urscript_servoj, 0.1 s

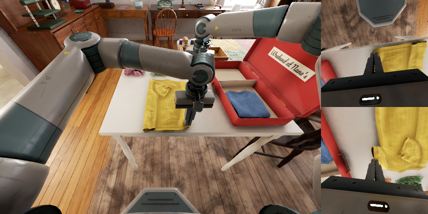R joints 111 27 -115 83 -70 78 -111, 690 -179 75, 0 1 -100, 33 94 1, 3. L joints 96 1 -91 108 95 -86 107, 437 -121 37, 0 -2 -100, 0 100 -2, 3. Torso joints 533. Base. Head 0 48. Camera 135 -2 476, 67 0 -75, 0 -100 0
servoj([1.9327, 0.4780, -2.0084, 1.4423, -1.2134, 1.3533, -1.9450]) # right
rq_move(249) # right
servoj([1.6767, 0.0258, -1.5967, 1.8905, 1.6507, -1.4925, 1.8599]) # left
rq_move(249) # left
set_torso([0.533])
set_base([0.000, 0.000, 0.0000])
set_head([-0.0007, 0.8378])

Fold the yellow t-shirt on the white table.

servoj([1.9562, 0.3883, -1.9863, 1.3916, -1.2028, 1.4335, -2.0432]) # right
rq_move(244) # right
servoj([1.6708, 0.1014, -1.5610, 1.9635, 1.6354, -1.4533, 1.8621]) # left
rq_move(244) # left
set_base([0.000, 0.000, 0.0001])
